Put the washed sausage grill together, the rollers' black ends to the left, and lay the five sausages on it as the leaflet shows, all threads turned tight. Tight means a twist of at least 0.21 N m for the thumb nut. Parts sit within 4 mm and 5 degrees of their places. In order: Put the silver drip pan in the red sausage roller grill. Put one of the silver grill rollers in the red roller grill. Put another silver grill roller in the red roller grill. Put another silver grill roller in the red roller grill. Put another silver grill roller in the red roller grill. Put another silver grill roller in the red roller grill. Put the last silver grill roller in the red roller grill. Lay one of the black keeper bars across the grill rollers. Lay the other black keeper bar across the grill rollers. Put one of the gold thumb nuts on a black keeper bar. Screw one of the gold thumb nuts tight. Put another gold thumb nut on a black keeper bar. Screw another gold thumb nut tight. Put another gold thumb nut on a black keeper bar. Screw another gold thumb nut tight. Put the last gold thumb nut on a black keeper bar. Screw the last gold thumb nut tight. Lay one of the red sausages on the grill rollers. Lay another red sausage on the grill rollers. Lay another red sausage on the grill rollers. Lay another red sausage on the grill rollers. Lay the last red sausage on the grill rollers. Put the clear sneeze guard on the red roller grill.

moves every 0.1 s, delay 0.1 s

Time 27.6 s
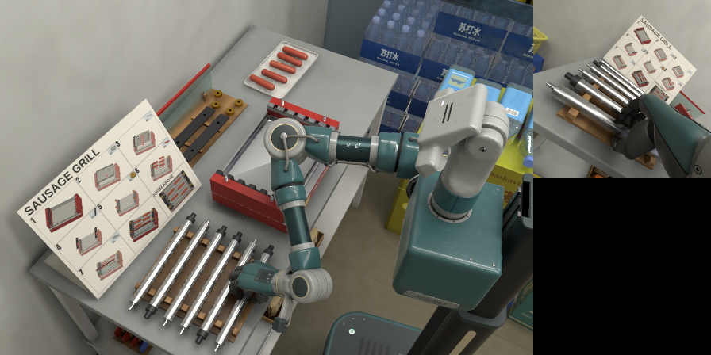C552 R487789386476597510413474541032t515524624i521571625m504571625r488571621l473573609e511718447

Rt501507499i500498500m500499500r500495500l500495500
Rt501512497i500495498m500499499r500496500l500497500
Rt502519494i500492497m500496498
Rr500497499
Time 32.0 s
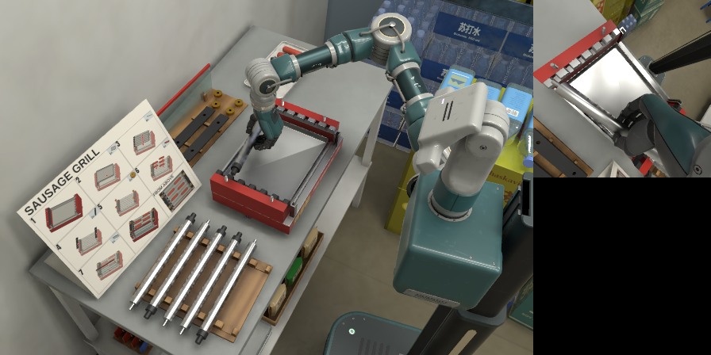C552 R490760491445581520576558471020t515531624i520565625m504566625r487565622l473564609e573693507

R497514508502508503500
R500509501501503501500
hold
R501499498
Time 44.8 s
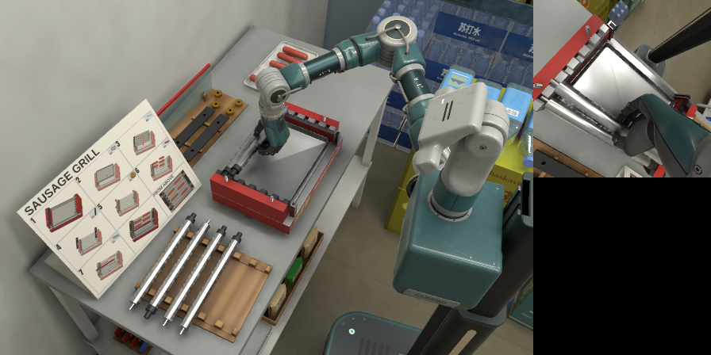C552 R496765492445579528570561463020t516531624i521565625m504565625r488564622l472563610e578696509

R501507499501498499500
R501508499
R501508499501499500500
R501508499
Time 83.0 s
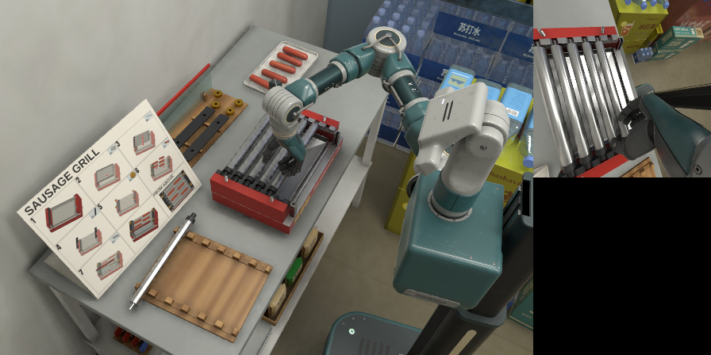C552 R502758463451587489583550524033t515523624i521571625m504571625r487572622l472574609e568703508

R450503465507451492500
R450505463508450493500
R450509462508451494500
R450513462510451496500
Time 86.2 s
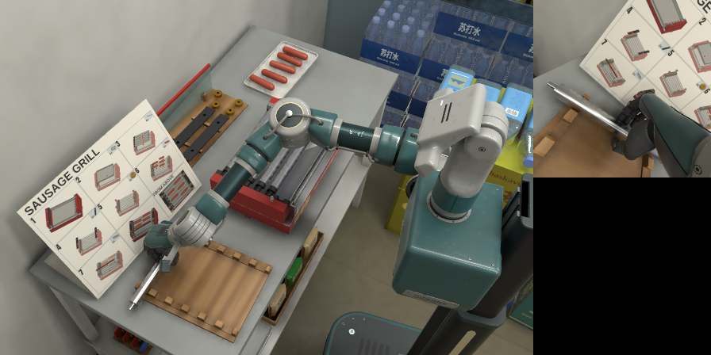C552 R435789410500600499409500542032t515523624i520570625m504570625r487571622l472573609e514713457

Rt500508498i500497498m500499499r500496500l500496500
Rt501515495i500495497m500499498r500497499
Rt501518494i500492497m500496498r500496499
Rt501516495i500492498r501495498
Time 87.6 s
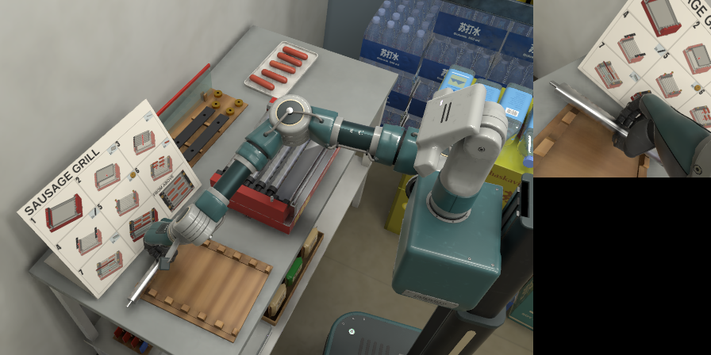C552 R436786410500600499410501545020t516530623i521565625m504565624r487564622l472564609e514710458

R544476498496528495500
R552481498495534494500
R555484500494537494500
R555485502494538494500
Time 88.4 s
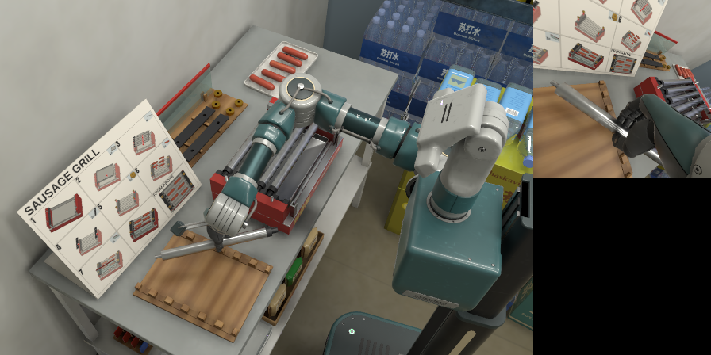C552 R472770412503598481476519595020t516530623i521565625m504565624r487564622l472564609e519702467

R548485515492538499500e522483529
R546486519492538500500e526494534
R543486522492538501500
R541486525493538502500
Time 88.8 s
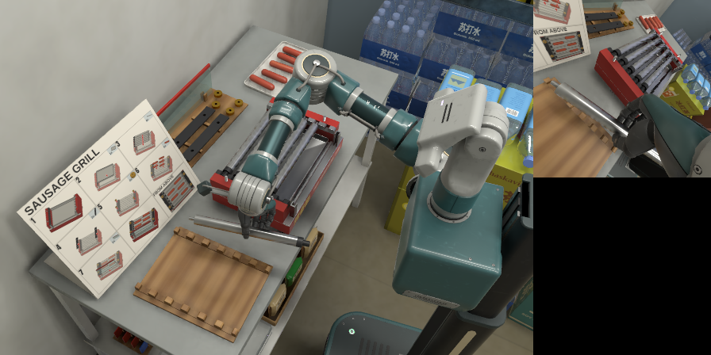C552 R491764418491595472526530592020t516530623i521565625m504565624r487564622l472564609e527695478

R539486528493538503500
R536488531494538504500
R534490534494538505500
R531495538495538506500
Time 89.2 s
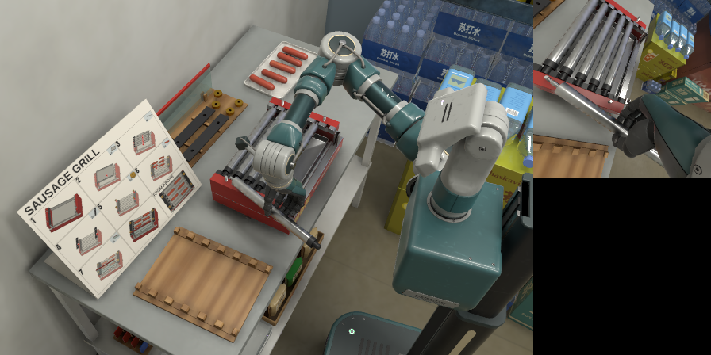C552 R505758430471592473566540563020t516530623i521565625m504565624r487564622l472564609e544695494

R529499540496538506500e562508532
R526501542497538507500t499515496i499490497r501496499
R524502544499537507500
R522502546500537507500
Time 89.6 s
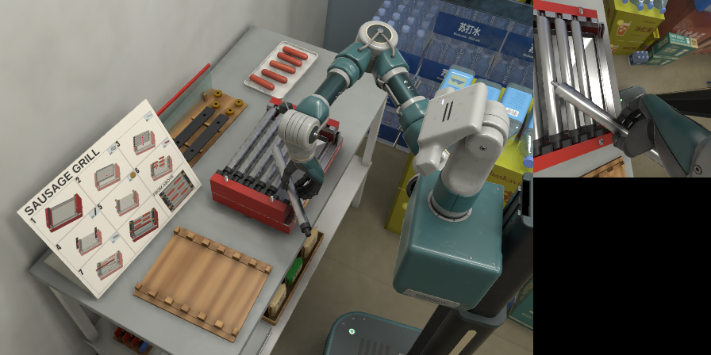C552 R517757449450586491585551514020t516530623i520565625m504565624r488564622l472564609e574699509

R521504547501537506500
R518509544501534506500
R515514539502530506500
R510516527502521504500
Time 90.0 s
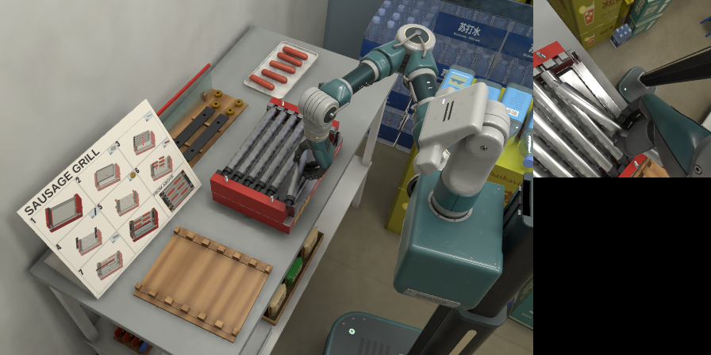C552 R523759467444582515578558477020t516530624i520565625m504565624r488563622l472564609e592704512

R506514514502512502500
R502508504
hold
R501499499500500500500
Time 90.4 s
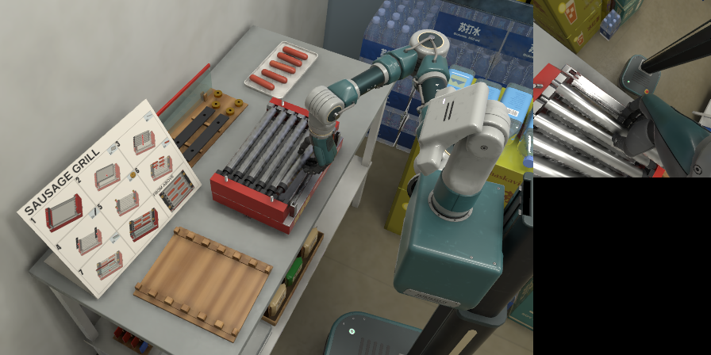C552 R526765476446579528570561463020t516530624i520565625m504565624r488563622l472564609e600708512

hold
hold
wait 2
R500499498
hold
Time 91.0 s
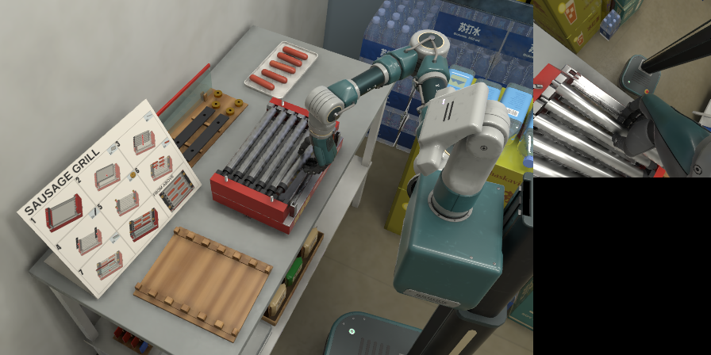C552 R526765476446579528570561463020t516530624i520565625m504565624r488563622l472564609e600708512

R500499498
hold
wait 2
R501501499501499500500
R501502499502498499500t498515495i501490497m501496499r500496499
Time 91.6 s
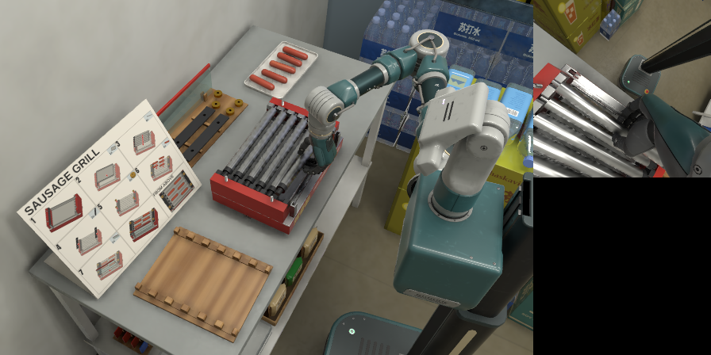C552 R526765476446579528570561463020t516530624i520565625m504565624r488563622l472564609e600708512

R501504498503498498500
R501505498503498498500
R502507499503499499500
R502508499
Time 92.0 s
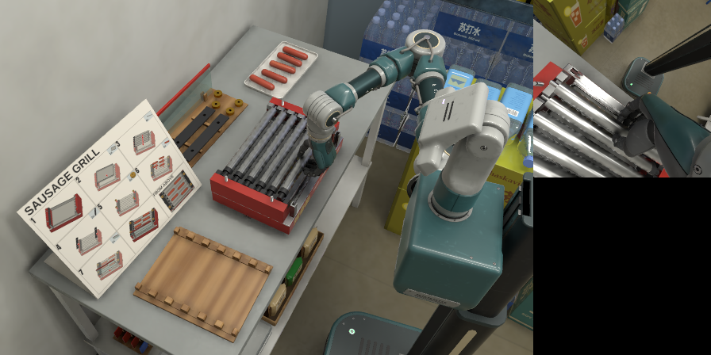C552 R526767476446579529572561467020t515530624i521565625m504565625r488564622l472564609e598708512

R501509499501500500500
R500507499
R500505499t499511497i499493498m500497499r500496499
Rt500504499i500498499m500499499r500499500
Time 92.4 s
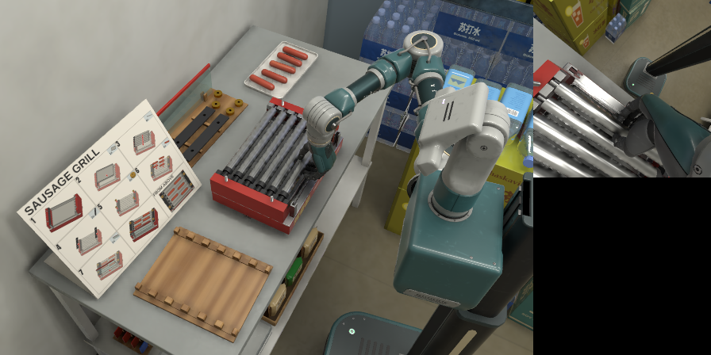C552 R526771476447579530572561468020t516530624i521565625m504565625r488564622l472564609e597708512

Rt500499500i500501500m500501500r500501500
Rt500499500m500501500r500502500l500502500
Rt499498500i500501500m500502500r500502500l500503500
Rt500498500i500502500m500503500r500503500l500504500
Rt500497500i500503500m500503500r500503500l500503500
Rl500502500
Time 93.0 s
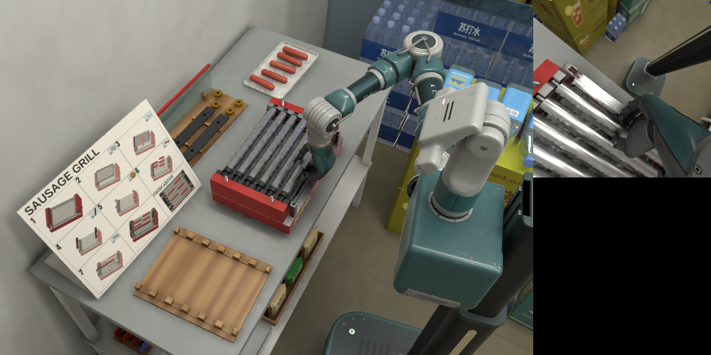C552 R526771476446579530572561468027t516527624i521568625m504569625r487567622l472568609e597708512

Rt500497500r500505499l500505500
Rm500501500l500505500
Ri500501500r500503499
hold
Rt500499500
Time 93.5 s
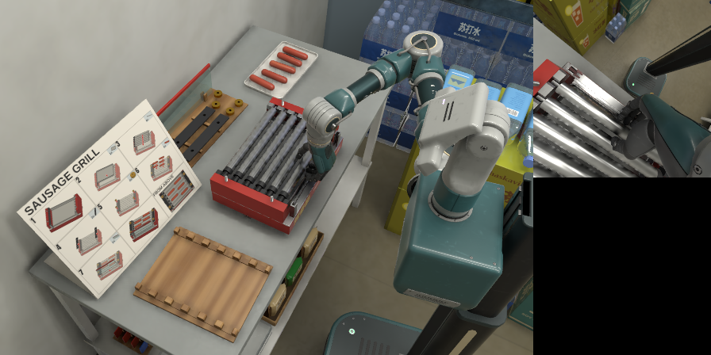C552 R526771476446579530572561468031t515524624i521571625m504570625r487572621l472573609e597708512

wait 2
R503496497r500499500
R506491495500499500500t500496500i500504500m500504500r500503500l500504500
R507481494500498500500t500493500i500506500m500507500r500506500l500506500
R505473496499495499500
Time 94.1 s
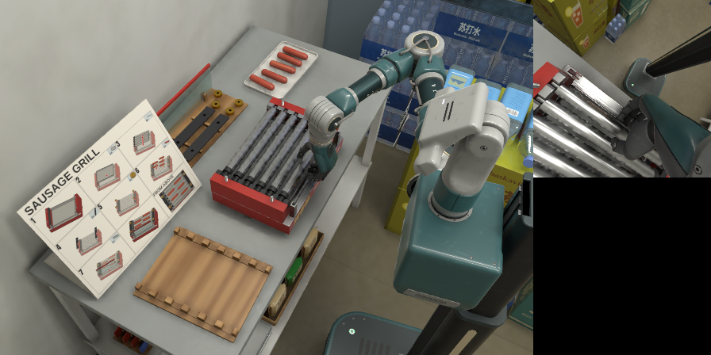C552 R527769475446579530572561469036t515522624i521573625m504572625r487573621l472575609e598708512

R494470504499486497500r500503500
R481473512498474495500
R468482520498463492500e481491500
R460492524499455491500e472489499
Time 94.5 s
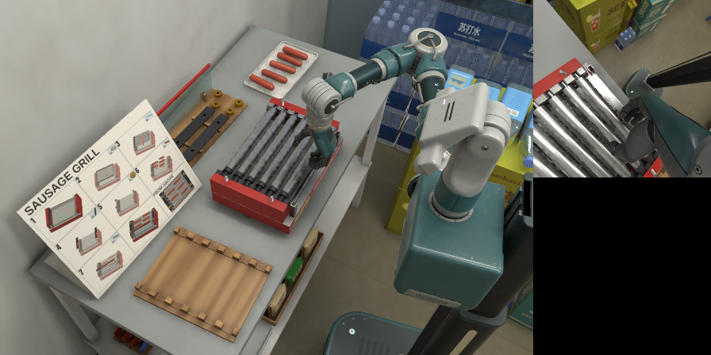C552 R523758477445582514581557487045t515517624i521577625m504577625r487577621l472579609e597706512

R456498526501451490500
R456500526503451490500
R456501525505451491500
R455502524506451492500
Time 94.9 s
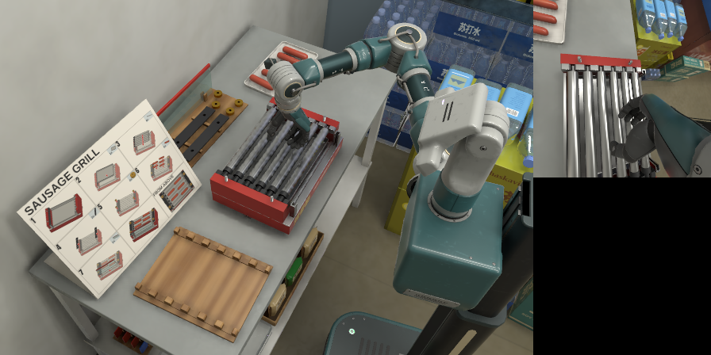C552 R506757487459589482579545542045t515516624i521577625m504577625r487577621l472579609e584702511

R455502524508450493500
R455503523509450494500e465493490
R455505522510451496500
R455508522511451498500
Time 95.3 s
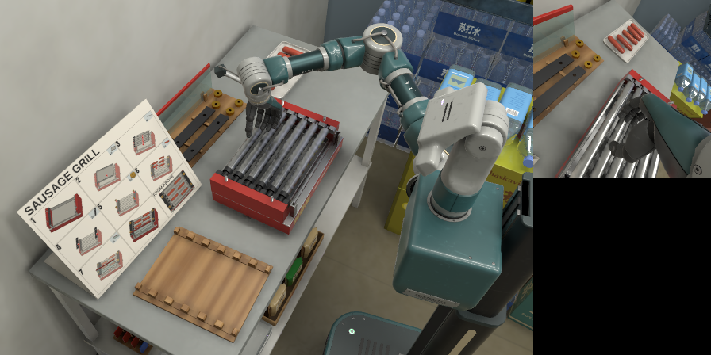C552 R489759496486595471536532587045t515516624i521577625m504577625r487577621l472579609e569700508

R456517522512451500500
R456523522512450501500
R457528521512450503500
R457530521511451505500
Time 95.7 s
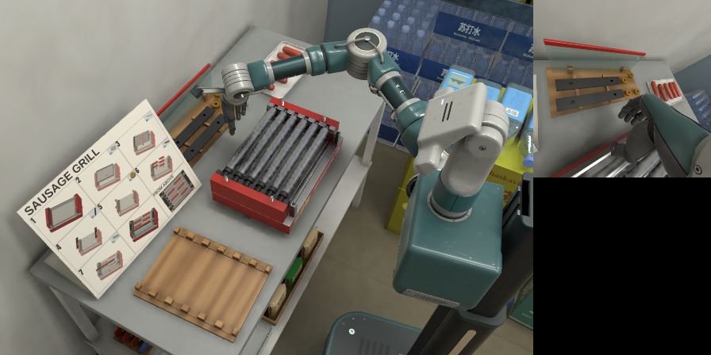C552 R471766505504598481472519594045t515516624i521577625m504577625r487577621l472579609e560701504

R459530520510453507500e491517497
R462528519509455508500e493517497
R471520515507465507500
R482513510505477506500
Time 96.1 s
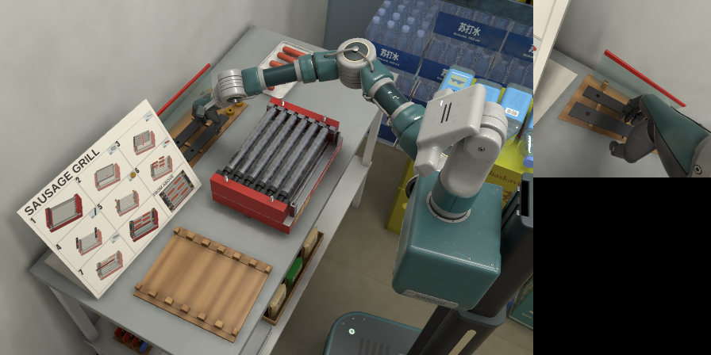C552 R455778514504600496420505559045t515516624i521577625m504577625r487577621l472579609e556708503

R491507503502488504500
hold
hold
hold
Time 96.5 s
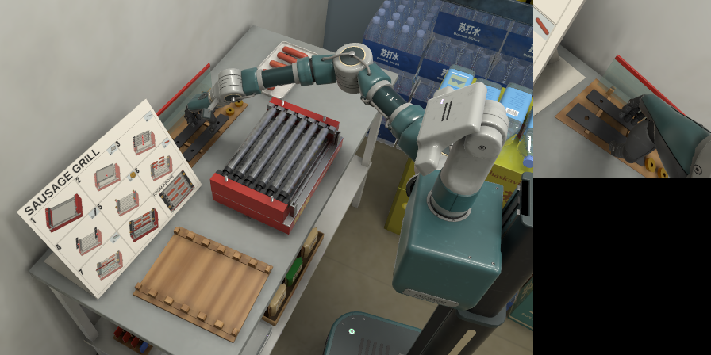C552 R451780516500600499412501547045t515516624i521577625m504577625r487577621l472579609e554711502

hold
R501500499
hold
R502500498
hold
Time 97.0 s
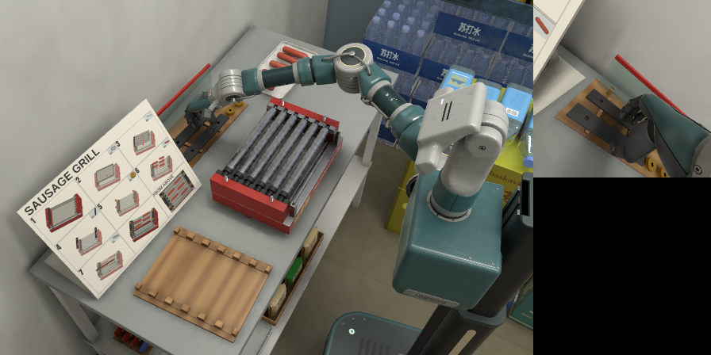C552 R451780516500600499412501547045t515516624i521577625m504577625r487577621l472579609e554711502

hold
hold
R501503499
R501508499
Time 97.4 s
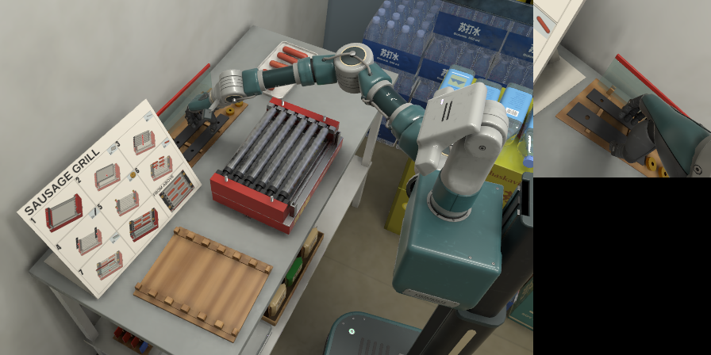C552 R451781516500600499412501547045t515516624i521577625m504577625r487577621l472579609e555711503

R502514498501500500500
R502518498501499500500
R502518498
R502514499
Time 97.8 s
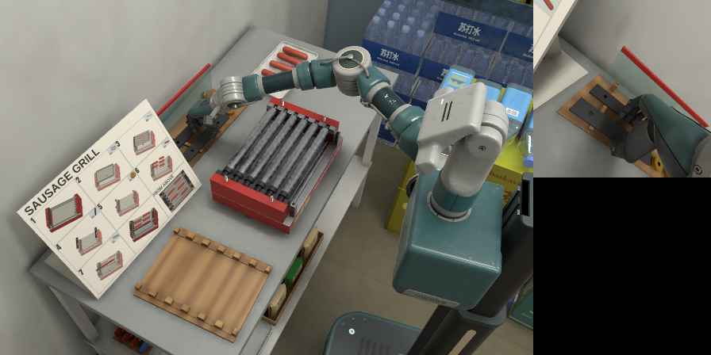C552 R452787516500600500411500546045t515516624i521577625m504577625r487577621l472579609e554713502

R501509499
R501505499
hold
Rt500500501m500500501
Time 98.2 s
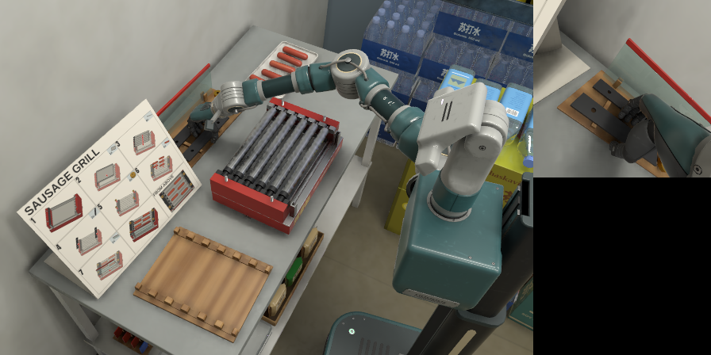C552 R452790516500600500411500546045t515516624i521577625m504577625r487577621l472579609e554715502

hold
Rt500505500i500495500m500495500r500495500l500494500
Rt500511500i500489500m500490500r500489500
Rt500504500i500499500m500499500r500494500
Rt500509498i500497499m500498499r500495500l501495500
Rt501515496i499494498m500497498r500498500
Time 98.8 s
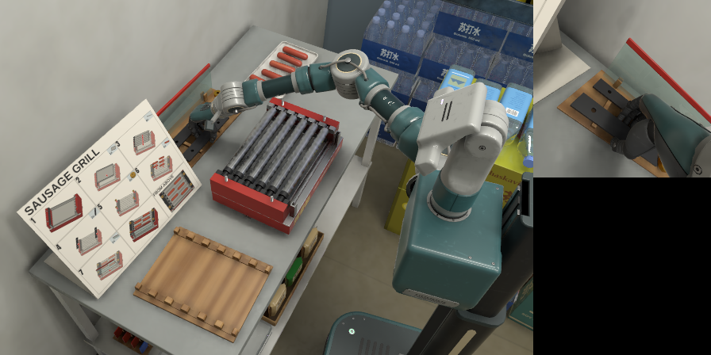C552 R452791516500600500411500546032t515523625i521570625m504570625r487569621l472573609e553715502

Rt501520495i499489498m500493499r500496500l500495500
Rm500494499
Ri500489498
Rr501496499
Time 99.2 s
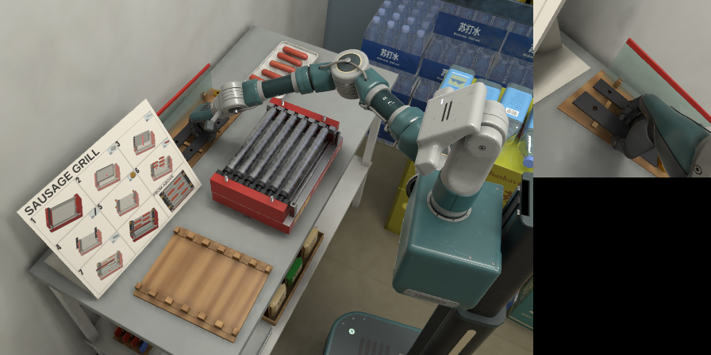C552 R452791516500600500411500546029t516526624i521571625m504570625r487568622l472568609e553715502

hold
hold
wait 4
R501493499
R502487498500501500500
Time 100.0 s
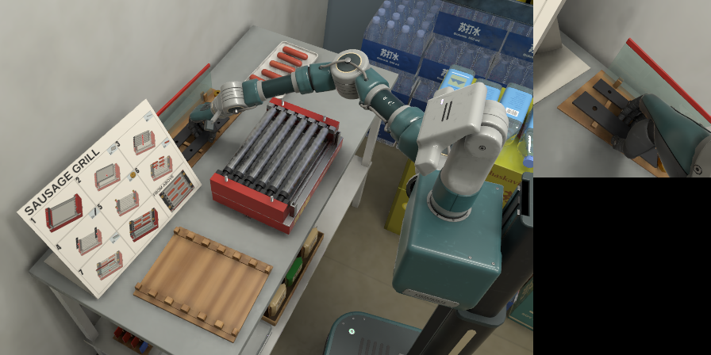C552 R452791516500600500411500546029t516526624i521571625m504570625r488568622l472568609e553715502

R504475496500507500500
R508466493500514500500
R513457488500525500500
R519454484500535499500
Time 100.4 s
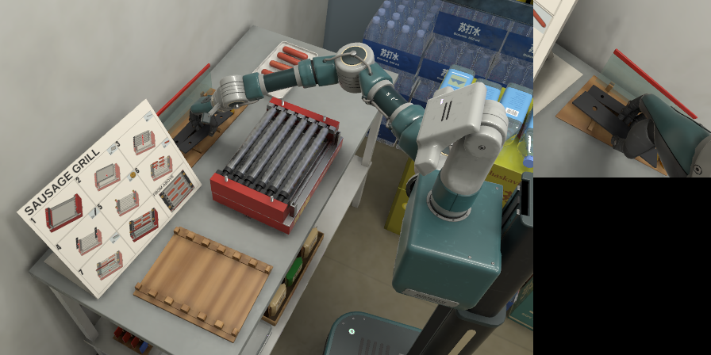C552 R454780514500600499418500557029t516526624i521570625m504570625r488568622l472568609e555711503

R522456481500543499500
R523462480500546499500
R522473479500546499500e481484488
R522483478500546499500
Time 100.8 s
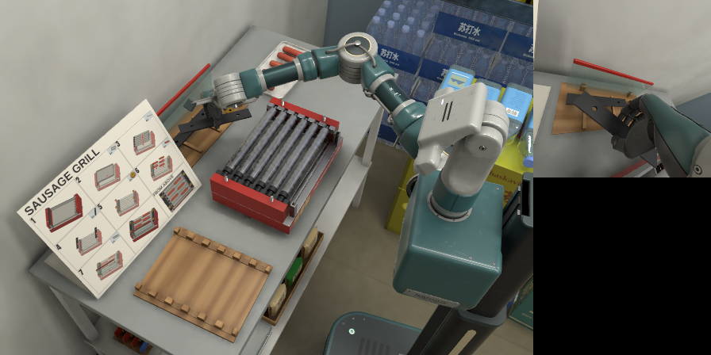C552 R462764508500600499464500593029t516526624i521570625m504570625r488568622l472567609e555703502

R521492478500546499500
R521496478500546499500
R520498477499546498500t499517496e473497481
R519498476499547498500e475485478
